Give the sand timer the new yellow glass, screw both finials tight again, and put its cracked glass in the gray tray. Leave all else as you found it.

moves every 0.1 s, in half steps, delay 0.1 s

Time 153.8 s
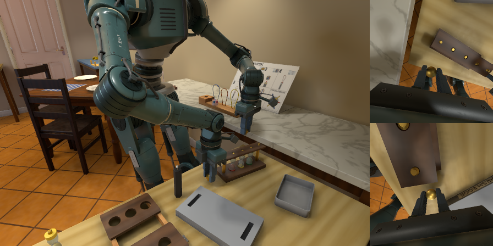C524 R519617390500600500550500413024e466528348 L559594430500600500419500442024e567529503

L490570513
L492584507
L498584503498500499500
L500568500
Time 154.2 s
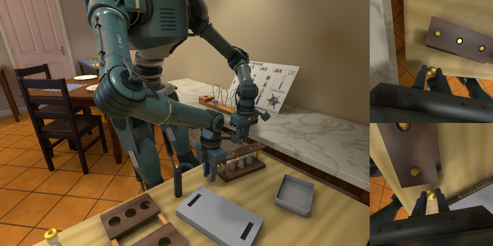C524 R518617390500600500550500413024e466528348 L558610431500600500414500449024e563533503

L500550500
L500526500
hold
hold
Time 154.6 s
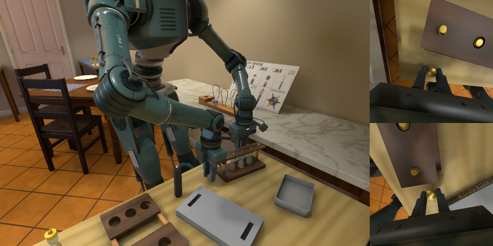C524 R518617390500600500550500413024e466528348 L558617431500600500414500449024e561536502

hold
R500502500 L500502500
R500506500 L500506500
R500510500 L500510500
R500512500 L500510500
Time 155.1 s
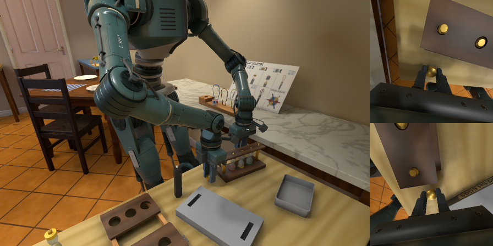C524 R519618390500600500550500413024e466529349 L558618431500600500414500449024e560536501

R500512500 L500512500
R500512500 L500512500
R500512500 L500512500
R500500500 L500500500
